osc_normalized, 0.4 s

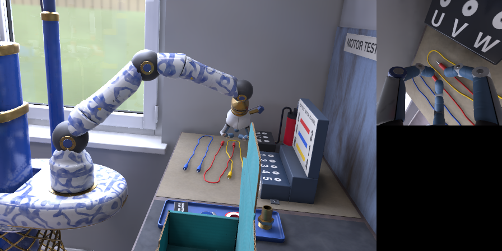R 601 286 52, 2 56 -83, -4 -82 -56, 22, tips 0 -19 133, 16 10 132, -16 9 132. Base. Camera 530 -1001 496, -9 95 -31, 99 11 6

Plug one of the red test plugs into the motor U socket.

[-0.008, -0.069, -0.129, -0.086, -0.002, 0.014, 0.69, 0.000, 0.000, 0.000, 0.000, 0.000, 0.000, 0.000, 0.000, 0.000, 0.000, 0.000, 0.000]
